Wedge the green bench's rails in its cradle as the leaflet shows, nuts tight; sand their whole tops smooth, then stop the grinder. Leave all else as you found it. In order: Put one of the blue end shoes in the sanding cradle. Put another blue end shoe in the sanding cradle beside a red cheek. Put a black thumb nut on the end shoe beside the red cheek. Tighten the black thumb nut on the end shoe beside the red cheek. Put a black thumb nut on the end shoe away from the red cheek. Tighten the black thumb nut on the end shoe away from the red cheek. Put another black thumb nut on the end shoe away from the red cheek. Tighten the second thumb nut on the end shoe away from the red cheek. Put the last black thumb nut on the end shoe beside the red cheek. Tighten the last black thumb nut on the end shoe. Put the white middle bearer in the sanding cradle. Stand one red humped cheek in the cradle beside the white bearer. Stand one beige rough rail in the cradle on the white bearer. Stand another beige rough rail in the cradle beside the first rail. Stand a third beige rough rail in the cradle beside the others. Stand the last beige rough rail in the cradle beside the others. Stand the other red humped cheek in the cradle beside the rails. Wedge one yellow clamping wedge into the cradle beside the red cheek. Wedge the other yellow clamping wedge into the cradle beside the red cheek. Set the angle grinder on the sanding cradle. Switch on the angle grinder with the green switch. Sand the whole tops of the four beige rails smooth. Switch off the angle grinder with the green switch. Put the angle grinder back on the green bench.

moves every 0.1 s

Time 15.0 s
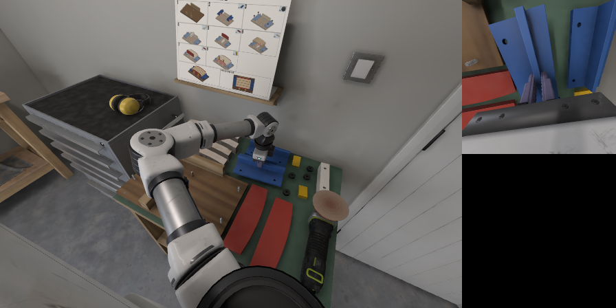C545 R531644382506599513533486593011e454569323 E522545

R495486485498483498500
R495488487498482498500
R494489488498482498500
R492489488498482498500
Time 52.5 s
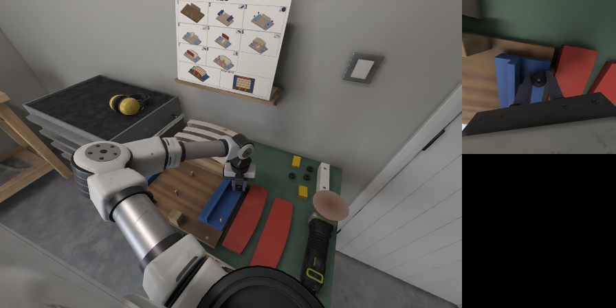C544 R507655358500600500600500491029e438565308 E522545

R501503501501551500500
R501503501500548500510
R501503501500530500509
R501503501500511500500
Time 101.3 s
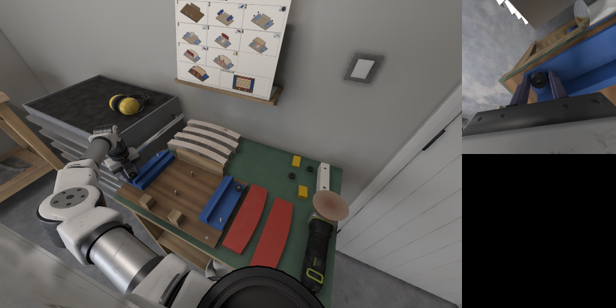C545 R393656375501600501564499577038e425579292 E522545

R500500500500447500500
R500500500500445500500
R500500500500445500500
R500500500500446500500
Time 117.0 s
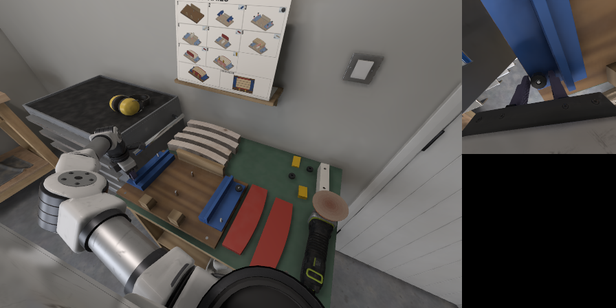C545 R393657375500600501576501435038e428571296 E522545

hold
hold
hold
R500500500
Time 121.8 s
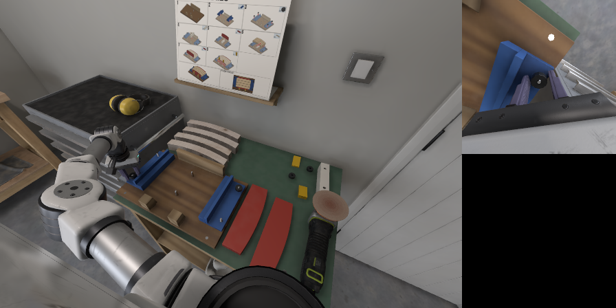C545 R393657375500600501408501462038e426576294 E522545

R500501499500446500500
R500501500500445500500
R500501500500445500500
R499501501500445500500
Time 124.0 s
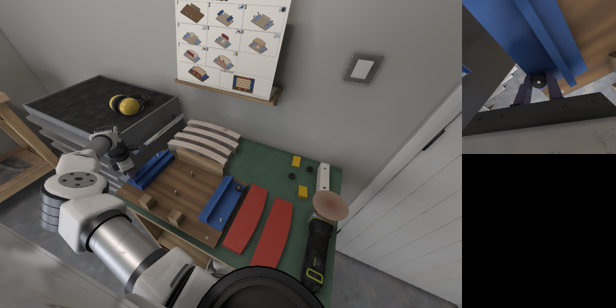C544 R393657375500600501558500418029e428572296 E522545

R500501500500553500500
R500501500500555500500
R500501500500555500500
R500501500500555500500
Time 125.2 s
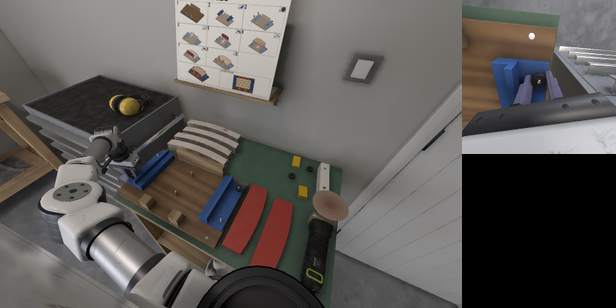C544 R393657376500600501403500526029e426577294 E522545

R500502500500555500500
R500502500500555500500
R500502500500555500500
R500502500500555500500
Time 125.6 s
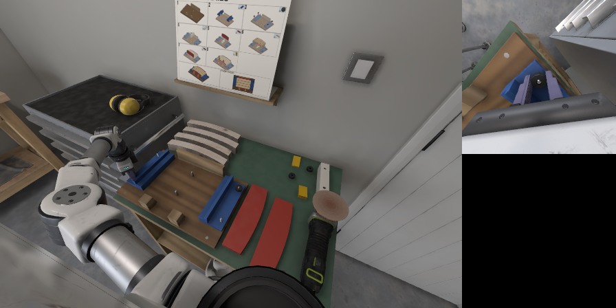C544 R393657376500600501453500588029e426579293 E522545

R500502500500555500500
R500502500500555500500
R500502500500555500500
R500502500500555500500
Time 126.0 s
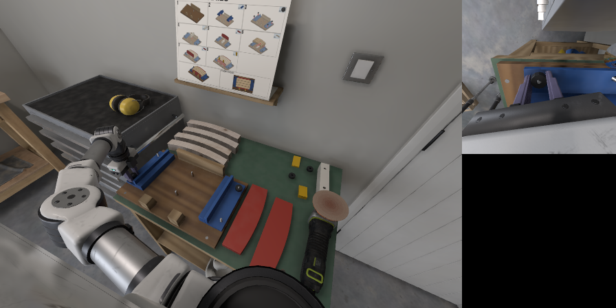C544 R393657376500600501522499597029e426580293 E522545

R500502500500556500500
R500502500500552500500
R500500500500486500500
hold
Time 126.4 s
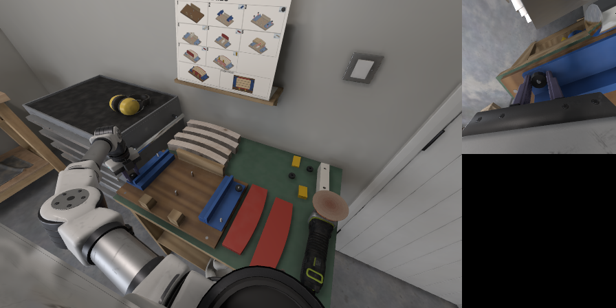C545 R393657375500600501554499584029e425580292 E522545

hold
hold
hold
R500500500500508500500
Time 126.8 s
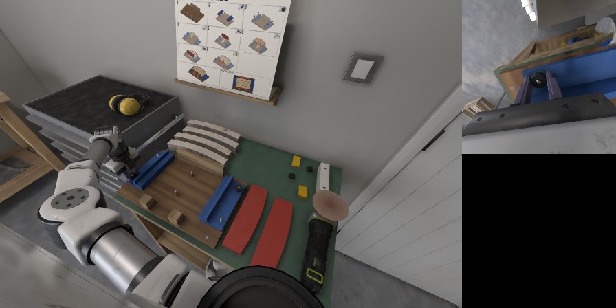C545 R393657375500600501550499587029e425580292 E522545

R500500500500518500500
R500500500500524500500
R500500500500524500510
R500500500500515500509
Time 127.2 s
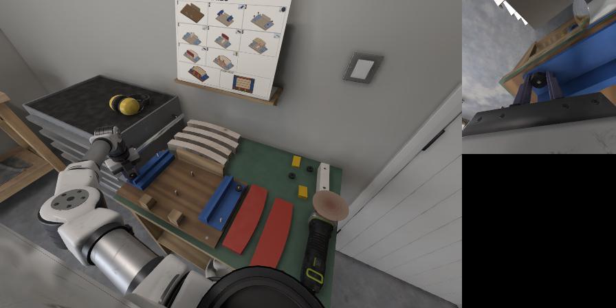C545 R393657375500600501574499568030e425581292 E522545

hold
hold
hold
hold
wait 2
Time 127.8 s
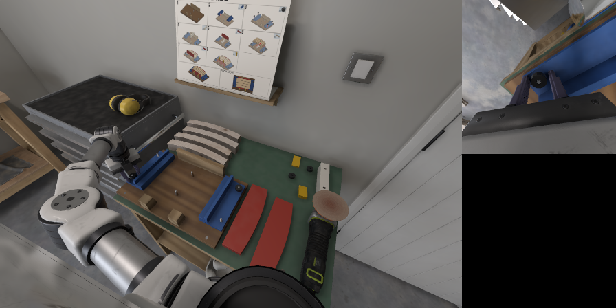C545 R393657375500600501575499566039e425581292 E522545

R501483500
R504466500
R515459501
R528463501
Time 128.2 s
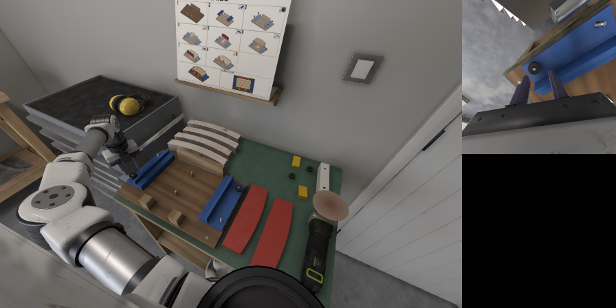C544 R398643376500600501575499566039e424574290 E522545

R539475501500499500500
R548488501
R552496501
R553499502499499499500
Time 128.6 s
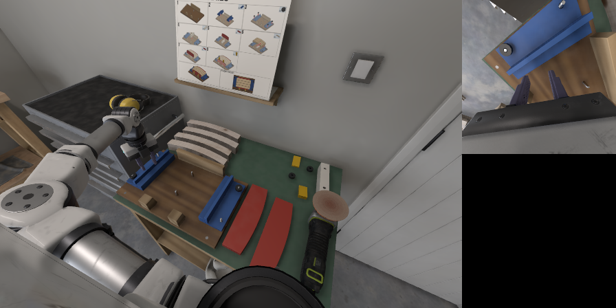C544 R415638376500600501575500567039e423566286 E522545

R552500502
R553501502500499500500
R553500502
R552500502500499499500
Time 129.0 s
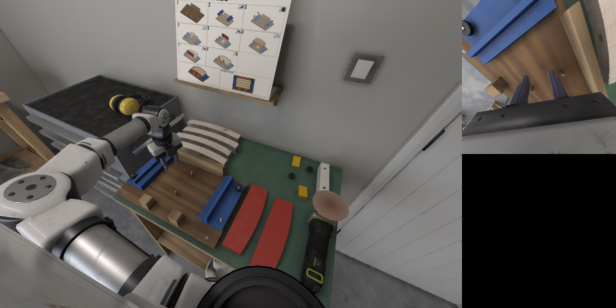C545 R441638376500600500573500568039e424563288 E522545

R552500502500499499500
R553500502
R552500502500499500500
R552500502
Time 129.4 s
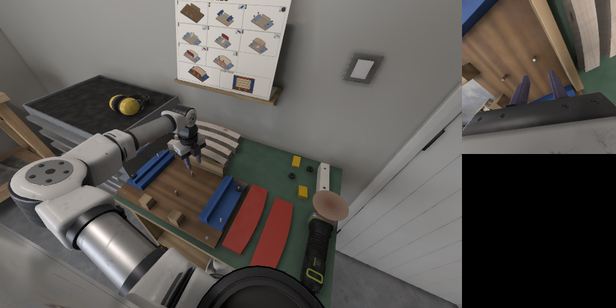C545 R464638377500600500572500569039e428562294 E522545

R552500502
R552500501500499499500
R553500501
R553500502500499500500
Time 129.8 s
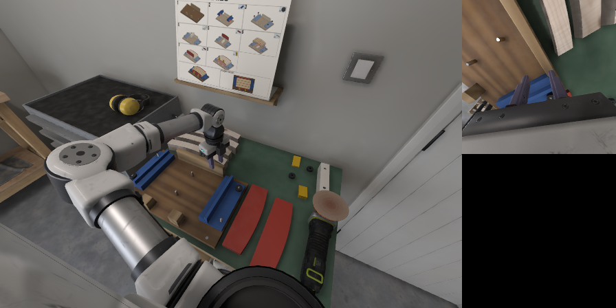C545 R484638377501600500572499570039e435561303 E522545

R552500502
R552501501
R552500502500499499500
R552500502
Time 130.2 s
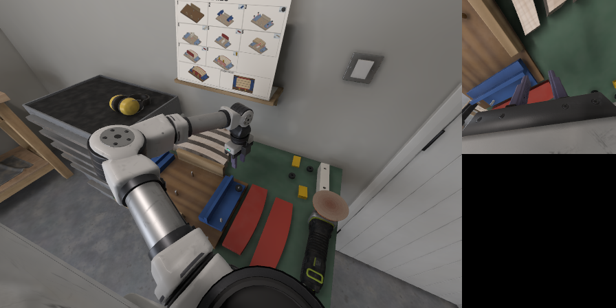C545 R510638378500600500570500571039e445561314 E522545

R553500502500499500500e531499525
R553500502e533499524
R552500502500499500500e535500523
R552500501
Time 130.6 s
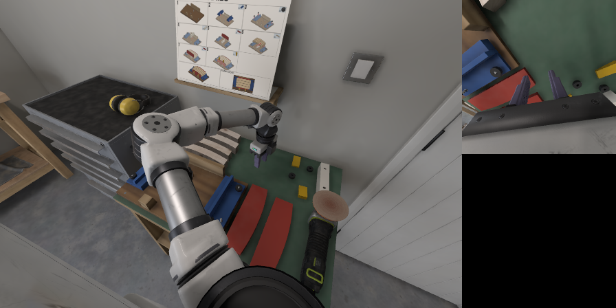C545 R533638378500600500569500572039e459561324 E522545

R552500502
R552500502500499499500
R552502502
R551506501500499500500
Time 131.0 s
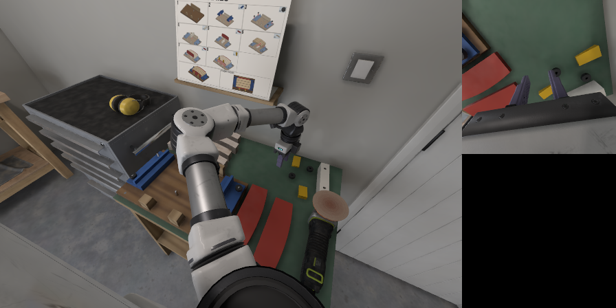C545 R556639378501600499569500573039e476562332 E522545

R545518501
R537529501501499500500
R522535501
R509534500
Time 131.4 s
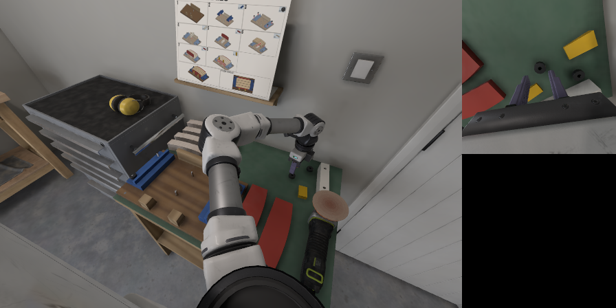C545 R569651379500600500568500574039e491570337 E522545

R501521500
R500507501
hold
hold
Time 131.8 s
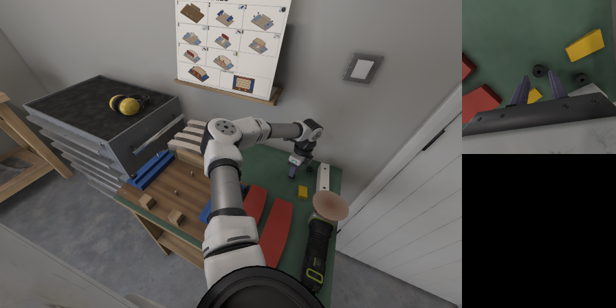C544 R569655379500600500568500574039e492573337 E522545

R499511500
R499521501
R500522501
R500516500
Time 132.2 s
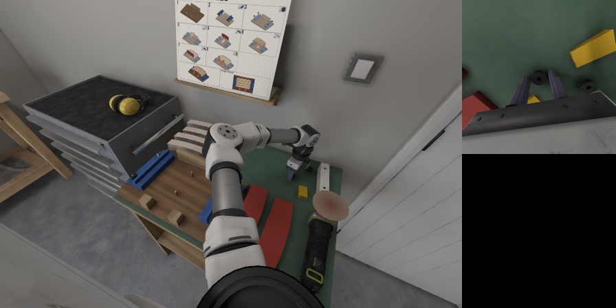C545 R569662379500600500568500574039e493576337 E522545

R500508500
hold
hold
R500500500500500500462
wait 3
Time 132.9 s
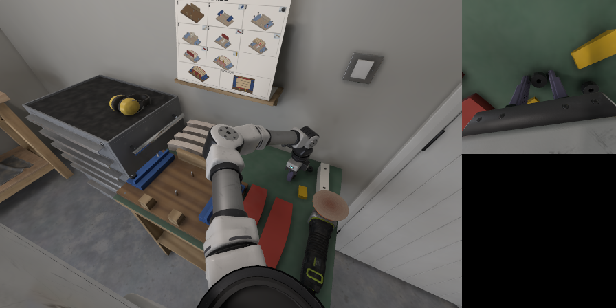C545 R569664379500600500568500574038e493577337 E522545

hold
hold
hold
hold
R500483500
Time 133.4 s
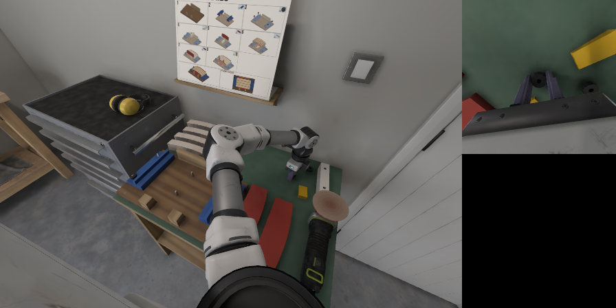C545 R569663379500600500568500574029e493577337 E522545

R500465500
R500452500
R500448499
R499446500
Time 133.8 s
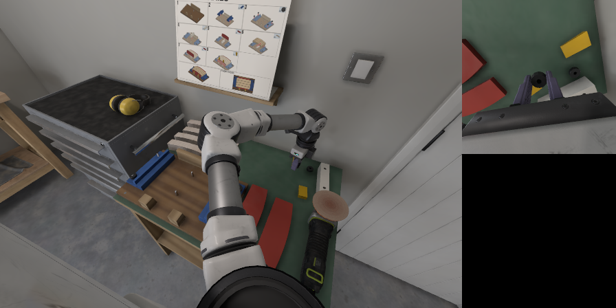C545 R569642379501600500568499574029e491567336 E522545

R500450500
R500469500
R500489500
hold
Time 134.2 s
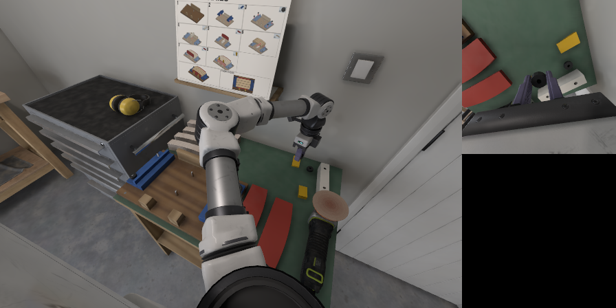C545 R569631379500600500568500574029e490560335 E522545

hold
hold
hold
R500501500 B498505502
B495513506
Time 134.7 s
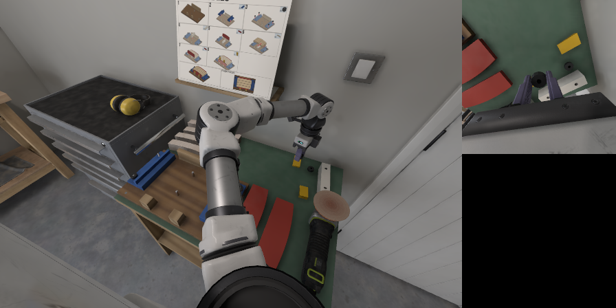C545 R568631379500600500568500574029e490560335 E522545

B491521510
B489528513
B487533515
B486536516
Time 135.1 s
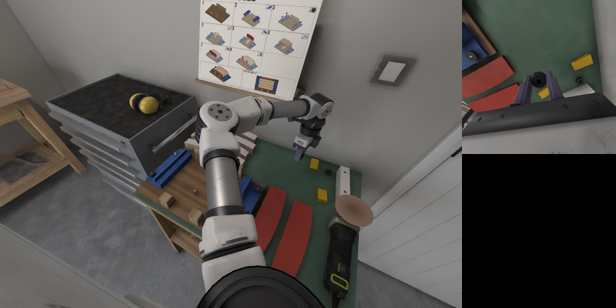C545 R569631379500600500568500574029e493560335 E522545

B485536516
B486533515
B489527513
B492520510
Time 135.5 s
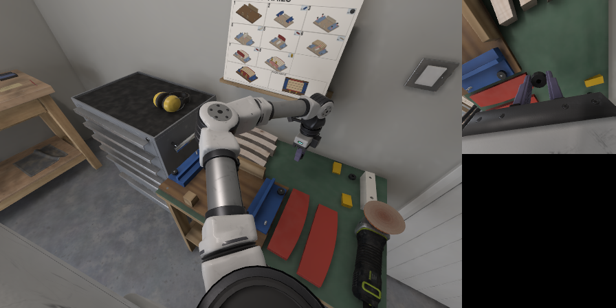C544 R569631379501600500568500574029e490561335 E522545

B496512505
hold
hold
hold
